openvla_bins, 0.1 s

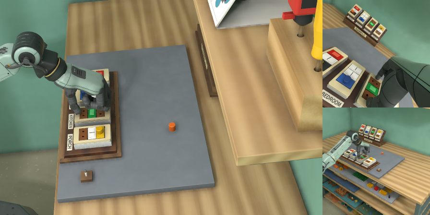R -193 0 1473, 6 73 68, 99 -10 2, 38, tips 19 16 149, 19 93 150, 8 52 89, -14 48 80. Camera 1071, -5 -73 -68

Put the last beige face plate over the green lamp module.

128 130 130 128 128 128 81 128 128 128 128 128 128 128 128 128 128 128 128
